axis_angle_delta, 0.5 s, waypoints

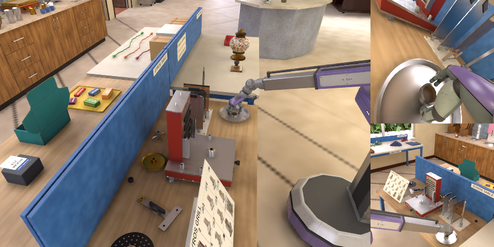R 784 -224 20, 1 0 -100, 87 50 1, 60, tips 15 10 122, 24 85 123, 6 85 123, -9 31 79, -18 32 70. Base. Camera 781 1307 1021, 18 -79 -59, -97 -22 -1

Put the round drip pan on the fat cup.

position: 0.0 0.1 -0.2; gripper: 4.7; thumb: 0.0 0.6 0.0; index: 0.0 -0.6 0.0; middle: 0.0 -1.0 0.0; ring: 0.0 0.0 -0.1; little: 0.1 0.0 0.1
